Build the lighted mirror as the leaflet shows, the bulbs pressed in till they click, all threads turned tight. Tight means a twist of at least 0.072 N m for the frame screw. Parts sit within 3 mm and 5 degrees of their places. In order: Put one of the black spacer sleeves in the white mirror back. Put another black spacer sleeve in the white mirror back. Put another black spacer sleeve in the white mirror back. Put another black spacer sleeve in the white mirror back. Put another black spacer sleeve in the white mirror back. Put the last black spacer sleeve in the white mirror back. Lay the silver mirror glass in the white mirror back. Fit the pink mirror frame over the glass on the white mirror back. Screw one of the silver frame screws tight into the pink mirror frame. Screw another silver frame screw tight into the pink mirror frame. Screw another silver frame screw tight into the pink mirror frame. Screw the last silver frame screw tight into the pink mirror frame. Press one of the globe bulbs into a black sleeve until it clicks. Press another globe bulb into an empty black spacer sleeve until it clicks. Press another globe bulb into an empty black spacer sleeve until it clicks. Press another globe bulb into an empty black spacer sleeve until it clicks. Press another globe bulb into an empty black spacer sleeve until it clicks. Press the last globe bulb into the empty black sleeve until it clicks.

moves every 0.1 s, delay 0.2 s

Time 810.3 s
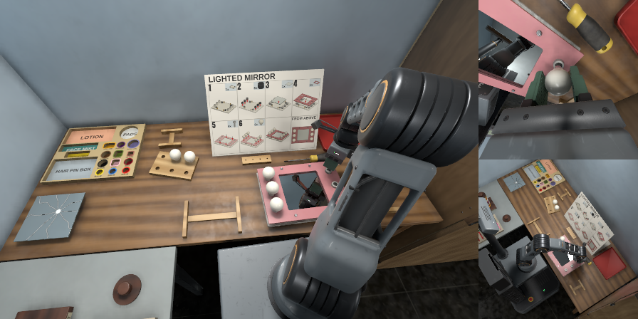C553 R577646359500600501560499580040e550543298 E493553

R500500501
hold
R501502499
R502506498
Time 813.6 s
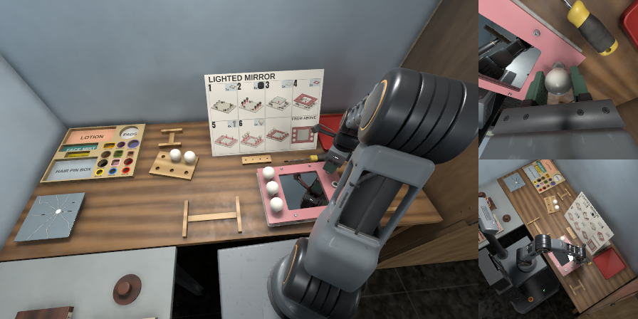C553 R577650358500600501560499580040e551544300 E493553

R500503500
R500502500
hold
hold
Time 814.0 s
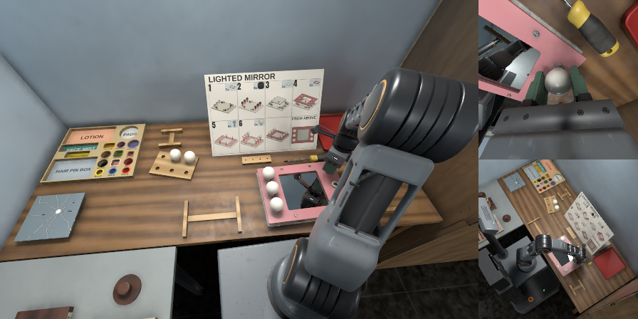C553 R577651358500600501560499580040e551544301 E493553

R500503500
R500506500
R500507500
R500509500
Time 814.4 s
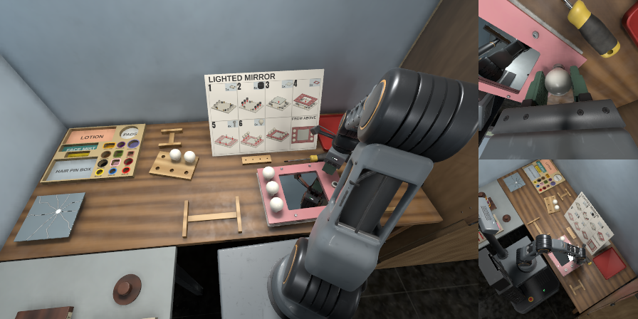C553 R577652358500600501560499580040e551544302 E493553

R500512500
R500514500
hold
hold
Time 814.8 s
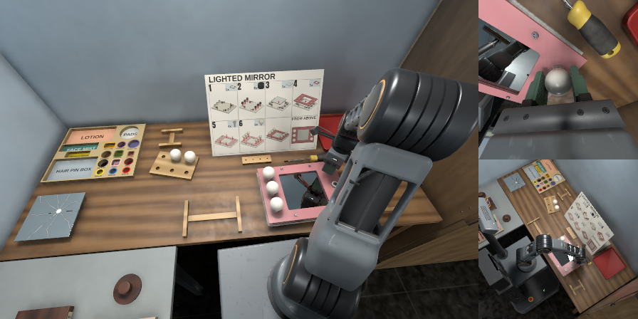C553 R578652359501600501560499580040e552545303 E493553

R500510500
R500506500
R500502500
R500499500
hold
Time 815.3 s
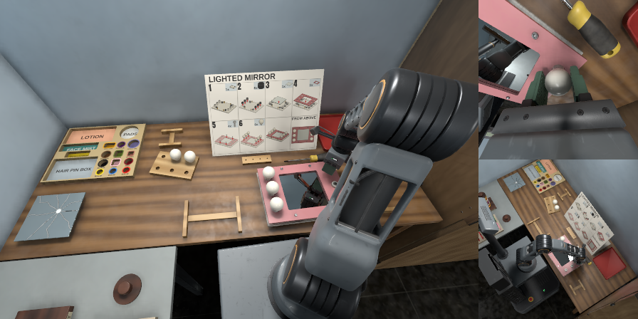C553 R577652359501600501560499580040e552545302 E493553

hold
R500499500499500501510
R500499500499500501509
hold
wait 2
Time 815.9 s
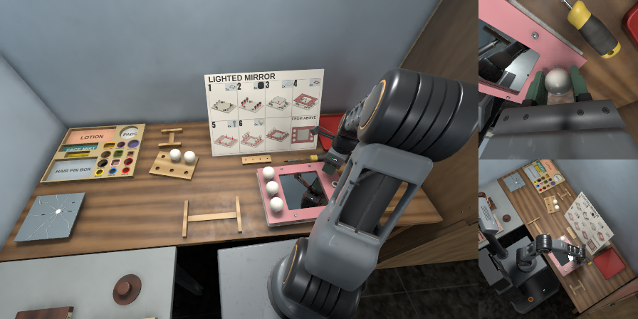C553 R577652358500600501560499580040e551545302 E493553

hold
R500498500500500500500
R500491500
R499482500
